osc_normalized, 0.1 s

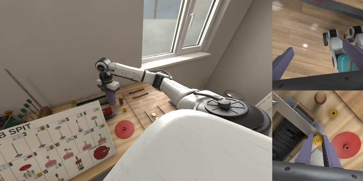R 515 -310 127, 0 0 -100, -99 -17 0, 23. L 248 279 365, 0 0 -100, 0 -100 0, 128. Base. Head -52 38. Camera 123 -68 561, 49 -62 -61, -79 -61 0

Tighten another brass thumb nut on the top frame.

[0.000, 0.000, 0.000, 0.000, 0.000, -0.031, 1.00, 0.000, 0.000, 0.000, 0.000, 0.000, 0.000, -1.00, 0.000, 0.000, 0.000, 0.000, 0.000]
